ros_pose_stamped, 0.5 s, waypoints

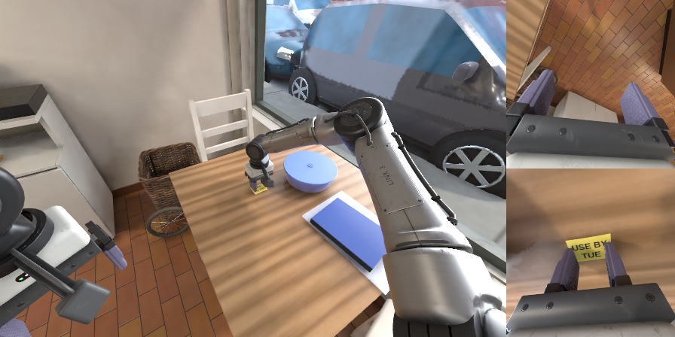R 516 -559 761, 0 0 -100, 43 90 0, 38. L 448 -24 1044, 0 0 -100, 0 100 0, 94. Camera 208 -70 1320, 44 -64 -64, -83 -57 0
right_pose: {position: {x: 0.5163, y: -0.5592, z: 0.7614}, orientation: {x: -0.221, y: -0.975, z: 0.000, w: 0.001}}
right_gripper: {position: 0.0384}
left_pose: {position: {x: 0.4482, y: -0.0237, z: 1.0437}, orientation: {x: 0.000, y: -1.000, z: 0.000, w: 0.000}}
left_gripper: {position: 0.0940}

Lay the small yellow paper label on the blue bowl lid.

right_pose: {position: {x: 0.5141, y: -0.5590, z: 0.7485}, orientation: {x: -0.221, y: -0.975, z: 0.000, w: 0.001}}
left_pose: {position: {x: 0.4481, y: -0.0238, z: 1.0438}, orientation: {x: 0.001, y: -1.000, z: 0.000, w: 0.000}}
